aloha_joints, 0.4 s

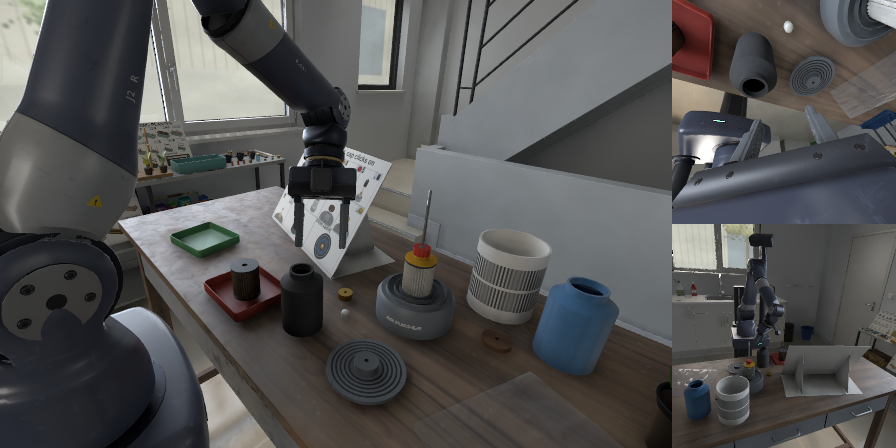R joints -14 31 91 -16 82 -28, 408 27 188, -32 -36 -88, 74 -67 0, 61. Torso joints 570. Base. Camera 104 -372 438, 59 70 -40, 77 -64 3
[-0.247, 0.549, 1.592, -0.275, 1.426, -0.491, 0.55, 0.570, 0.000, 0.000, 0.000]

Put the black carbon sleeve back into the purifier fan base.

[-0.359, 0.560, 1.652, -0.284, 1.357, -0.493, 0.55, 0.570, 0.000, 0.000, 0.000]
